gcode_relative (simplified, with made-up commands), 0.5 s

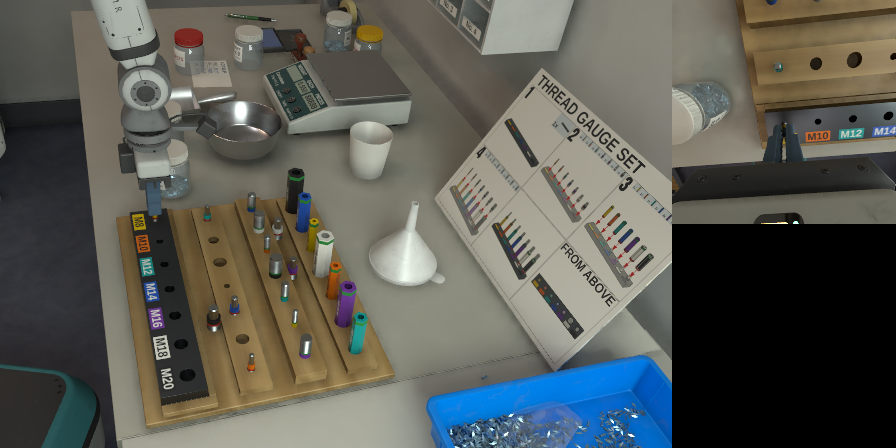R 423 118 63, 0 0 -100, 37 -93 0, 5. Base. Camera 694 -756 782, 2 77 -63, 99 6 10

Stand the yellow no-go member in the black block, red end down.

G91 G1 X0.1 Y0.0 Z-9.3 A0.0 B0.0 C0.0 S0.2
